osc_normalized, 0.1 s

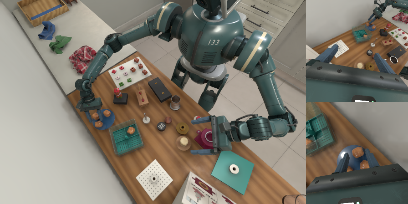R 631 -313 63, 40 37 -84, 69 -73 0, 49. L 479 188 268, 43 -71 -56, -88 -46 -10, 110. Base. Camera 688 193 866, -35 -33 -88, -58 81 -7

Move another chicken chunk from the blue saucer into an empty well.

[0.011, 0.014, -0.059, 0.000, 0.000, 0.000, 0.04, 0.000, 0.000, 0.000, 0.000, 0.000, 0.000, -1.00, 0.000, 0.000, 0.000]
